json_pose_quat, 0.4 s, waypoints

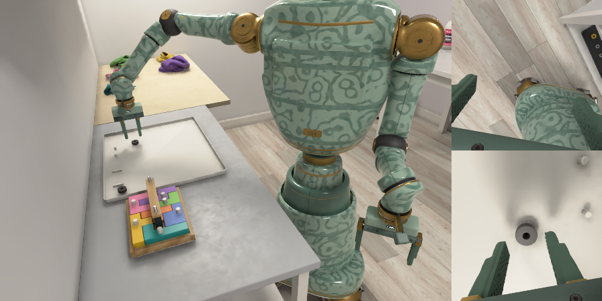R 251 -683 811, 1 -1 -100, 72 -69 1, 43. L 401 254 710, 0 0 -100, 0 -100 0, 110. Base. Camera 1073 196 1373, -75 -42 -51, -45 89 -7
{"right": {"position": [0.251, -0.683, 0.811], "rotation": [0.004, 0.920, 0.391, 0.002], "gripper": 0.043}, "left": {"position": [0.401, 0.254, 0.710], "rotation": [0.000, 1.000, 0.000, 0.000], "gripper": 0.110}, "base": [0.000, 0.000, 0.000]}

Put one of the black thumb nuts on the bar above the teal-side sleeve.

{"right": {"position": [0.252, -0.683, 0.781], "rotation": [0.004, 0.919, 0.394, 0.001]}}
